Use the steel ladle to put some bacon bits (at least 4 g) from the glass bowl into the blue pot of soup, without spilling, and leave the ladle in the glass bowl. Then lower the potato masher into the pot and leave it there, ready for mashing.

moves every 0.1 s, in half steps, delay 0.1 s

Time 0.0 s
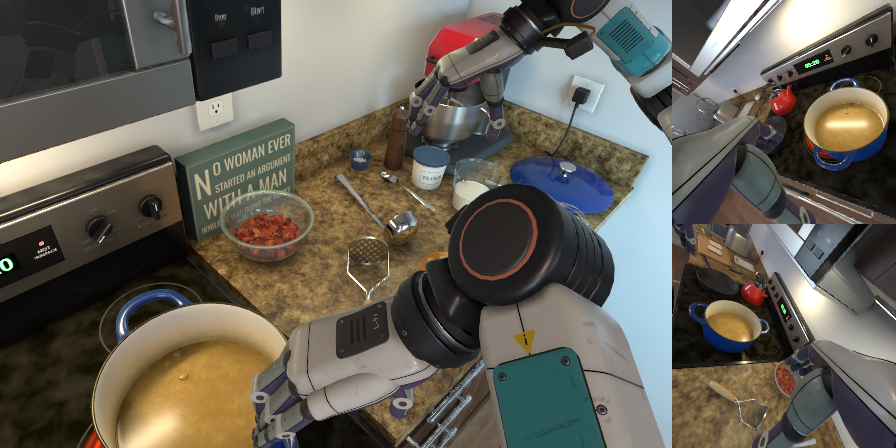C539 R547577403500600500400500500093t515490622i521603619m504605623r487605619l472601598e639569428 L506593306500600500600500500093t515510622i521397619m504395623r487394619l472399598e543570227

hold
R500504500 L500504500e498514501
R500516500e508504497 L500516500e494544509
R500532500e514510495 L500532500e492570513
R500544500e518516494 L500546500e492584513
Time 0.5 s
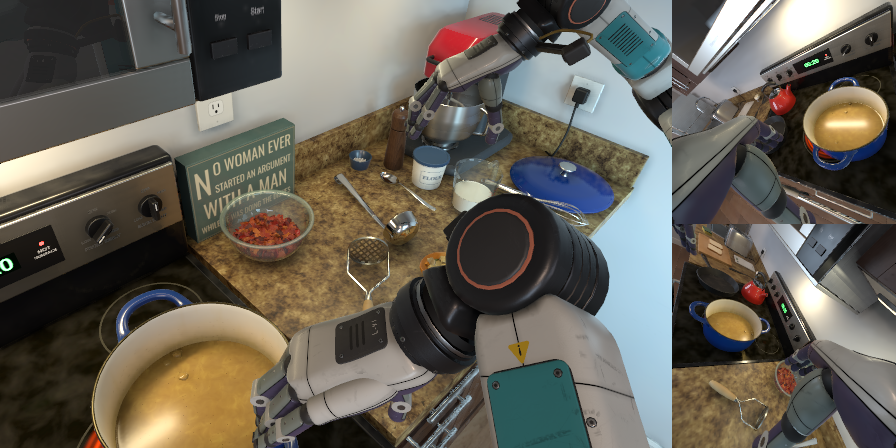C539 R547581403500600500400500500093t515490622i521603619m504605623r487605619l472601598e640570428 L506597306500600500600500500093t515510622i521397619m504395623r487394619l472399598e542579228

R500550500e520516493 L500552500e494582512
R502542499e514520495 L502544499e496568511
R502532499e506522495 L502534499e496554508
R500534500e506524495 L500534500e496556511
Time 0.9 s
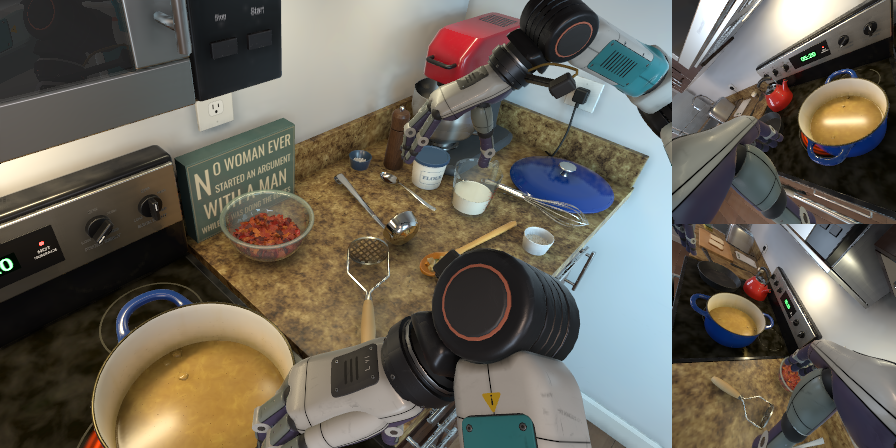C539 R547590403500600500400500500093t515490622i521603619m504605623r487605619l472601598e643573427 L506606306500600500600500500093t515510622i521397619m504395623r487394619l472398598e541591230

R500538500e506528495 L500538500e496558511
R502540499e506528495 L501538502e494560512
R502538499e506528495 L502538499e495566514
R503532500e505526494 L502534499e495558514
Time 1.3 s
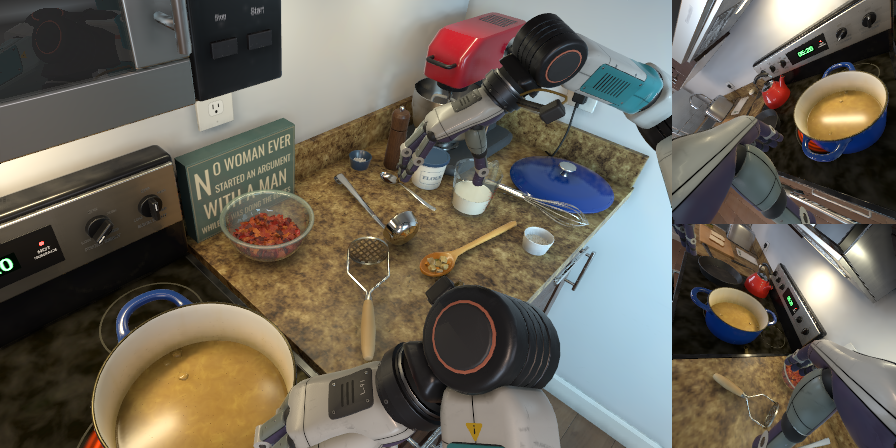C539 R547599403500600500400500500093t515490622i521603619m504605623r487605619l472601598e644579426 L505615306500600500600500500093t515510622i521397619m504395623r487394619l472399598e540604233

R503522500e502524496 L503522500e494536509
Re502510496
hold
hold
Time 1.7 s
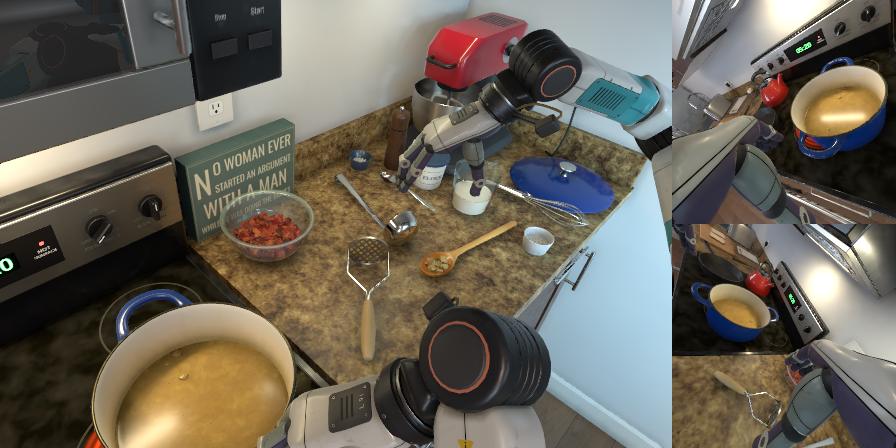C539 R547602403500600500400500500093t515490622i521603619m504605623r487605619l472601598e645584425 L506618306500600500600500500093t515510622i521397619m504395623r487394619l472398598e539612235

hold
hold
R499506508498496501500t500502500i500498501m500498500r500498500l500498501 L500500490e502496489
R496516518496492505500t500506500i500495502m500494500r500494500l500496502 L501498479e503488470
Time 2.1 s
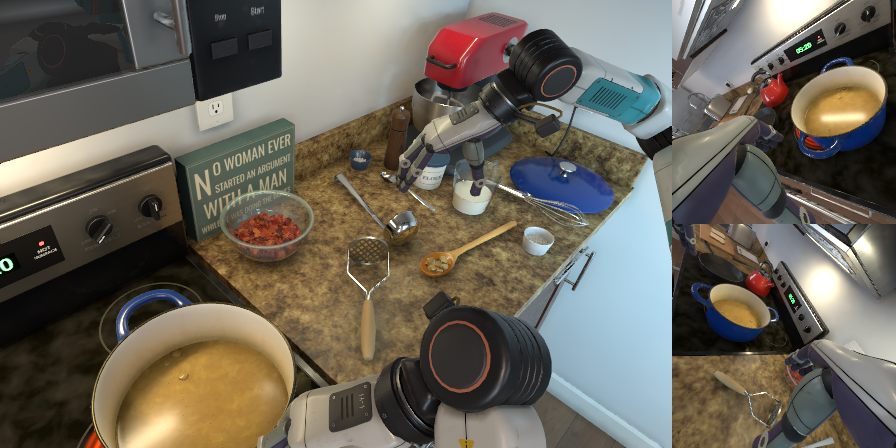C539 R547602403500600500400500500093t515490622i521603619m504605623r487605619l472601598e645583425 L506619305500600500600500500093t515510622i521397619m504395623r487394619l472398598e539612235

R494530535494484509500t500509500i500492502m500491500r500491500l500494503 L502498463e507476450
R491540552492478513500t500510500i500490503m500489500r500490500l500494503 L504500449e512468433
R488548564492474516500t500511500i500490502m500489500r500489500 L503498438e518464421
R488556570490472517500t500511500m500489500r500489500l501495502 L504500432e524462419
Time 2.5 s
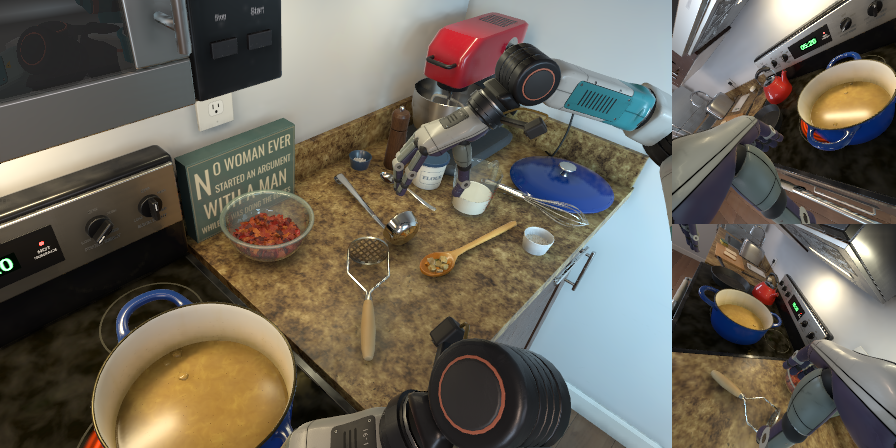C539 R545610412493600494401492486079t515500622i521594622m504595623r488595620l472595602e650586424 L506618296500600500600500500093t515510622i521397619m504395623r487394619l472398598e541607225

R486558571490470517500t500511500i500493501m500489500r500489500l501494502 L502500430e532460416
R486556571490470517500t500509500i500492501m500489500r500489500l500494502 L502498430e537462419
R486556568490470517500t500506500i500492500m500493500r500490500l500495502 L504498429e537480429
R486558568490472517500t500505500i500491500m500495500r500496500l500496502 L504500429e536498438
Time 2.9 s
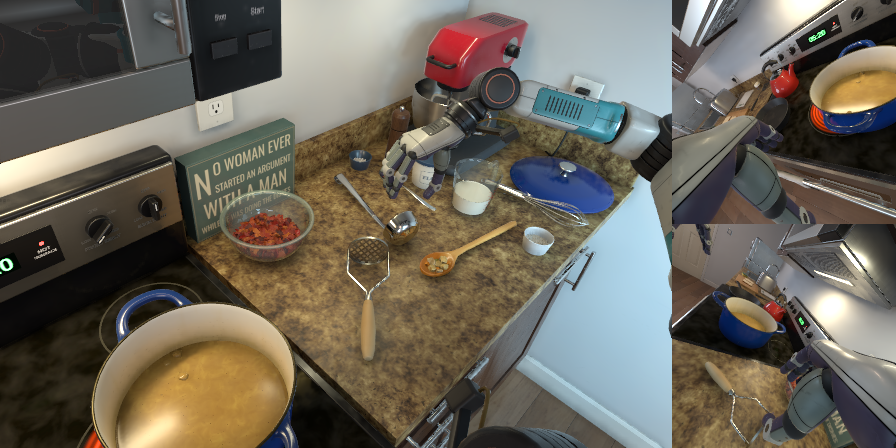C539 R541622427482597483409477466055t515513622i521584623m504581623r488581620l472588604e649593425 L507618281500600500600500500093t515510622i521397619m504395623r487394619l472398598e547599207

R483560563492476513500t500505500i500498500m500496500r500497500l500495502 L502502430
R479558556496480511500t500504500i500497500l500493502 L504500432
R479556541498486507500t500499500i500497500l500496501 L503498435
R479552529t500500499i500498500l500495501 L504498442
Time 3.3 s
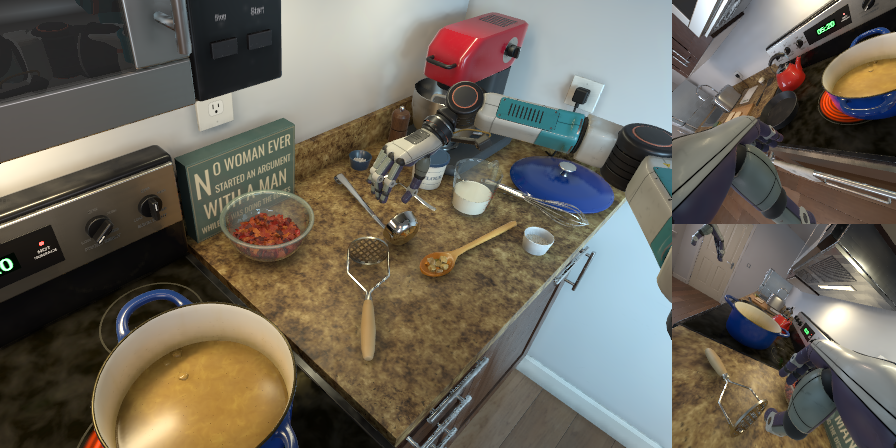C539 R536636440476593474419466452044t515518622i521578623m504576623r488577620l472581607e636600429 L508618265500600500600500500093t515510622i521397619m504395623r487394619l472398598e558601191

R483538518500498500500t500501500i500498500 L503498458
R488524511t500504499i500497499m500499499 L502500473
R495512506t500499500i500499500m500500499l501500500
Rt500501500i500499500m500499500 L502498496
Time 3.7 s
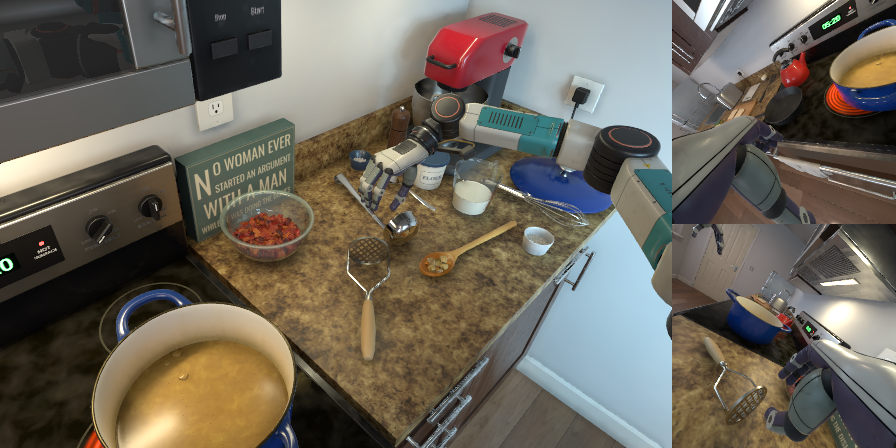C539 R533642443476593473419466452041t515519622i521575623m504575623r488577620l472578607e631601429 L508618258500600500600500500093t515510622i521397619m504395623r487394619l472398598e561601187

R502500499i500501500m500501500
R500498497t500501500m500501501
Ri500501500
hold
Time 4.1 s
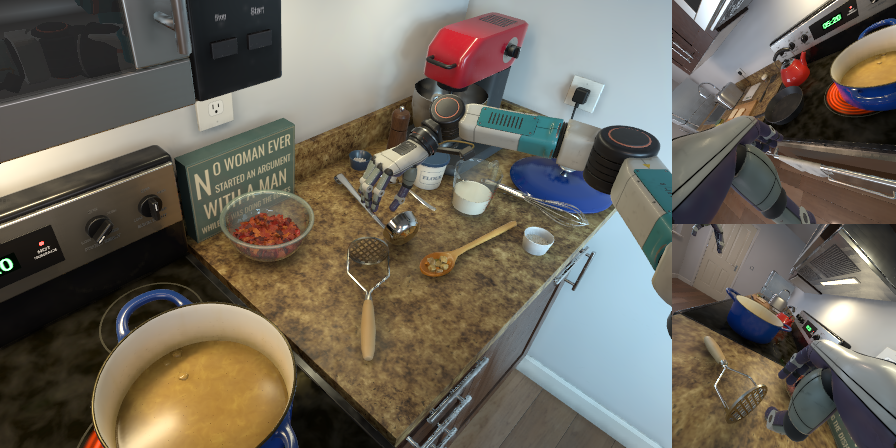C539 R533642443477593473419466452041t515519622i521575623m504576623r488577620l473579607e631602429 L508618258500600500600500500093t515510622i521397619m504395623r487394619l472398598e561601186

hold
R503498500 L501498502
hold
hold
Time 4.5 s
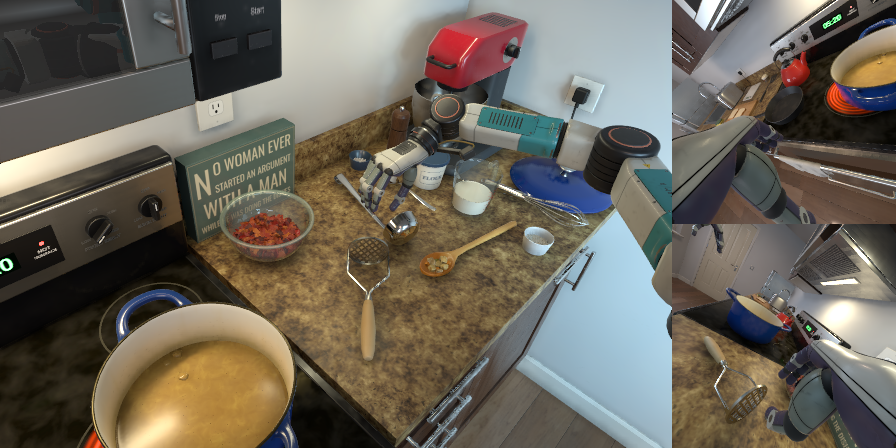C539 R533642443477593473419466452042t515519622i521576623m504577623r488577620l473579607e631601429 L508618258500600500600500500093t515510622i521397619m504395623r487394619l472398598e561601186

hold
R498514504
R496530505
R496548505 L500500500
